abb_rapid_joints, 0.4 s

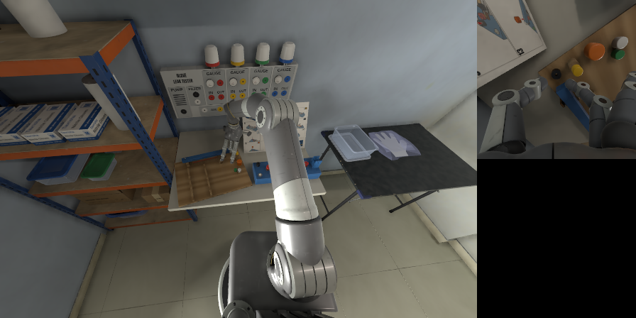R joints -7 57 16 71 -34 64 -152, 713 195 912, 0 -1 -100, -95 32 0, 33, tips 0 -29 176, 30 125 157, 0 27 178, -30 124 158. Torso joints 820. Base. Camera 16 158 1683, 61 1 -79, 2 -100 0
MoveAbsJ [-7.5,57.0,16.1,70.5,-34.3,64.2,-152.3], vmax, fine, tool0;
g_MoveTo 33.1;
Set_thumb [0.0,-29.3,175.6];
Set_index [30.3,124.6,157.1];
Set_middle [0.0,27.1,177.9];
Set_ring [-30.3,123.8,157.8];
Set_torso [820.4];
Set_base [0.0,0.0,0.0];

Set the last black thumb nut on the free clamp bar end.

MoveAbsJ [-7.5,57.3,16.1,70.6,-34.2,63.6,-151.9], vmax, fine, tool0;
Set_thumb [0.0,-29.5,175.6];
Set_index [30.3,124.6,157.3];
Set_middle [0.0,26.5,177.8];
Set_ring [-30.3,125.3,157.2];
